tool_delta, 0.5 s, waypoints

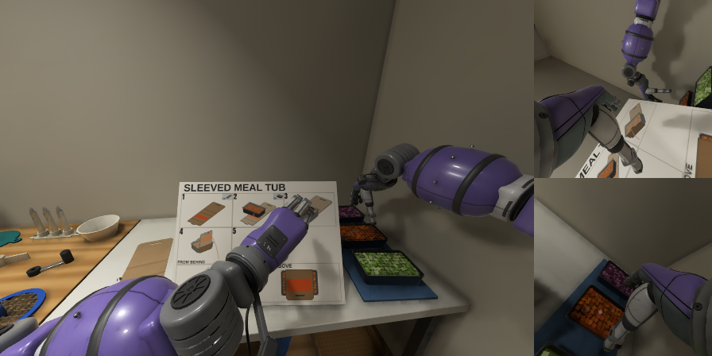R 314 302 514, 14 99 1, -5 0 100, 96, tips 15 -12 123, 21 106 124, 4 106 125, -13 107 122. L 50 232 316, 20 47 86, -64 72 -25, 96, tips 15 12 123, 21 -106 124, 4 -106 125, -13 -107 122. Base. Camera 1318, 0 34 94, 100 0 0

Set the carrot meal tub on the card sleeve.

R506502580500500500500t500500500r500500500 L500500500500500500500 B500500500
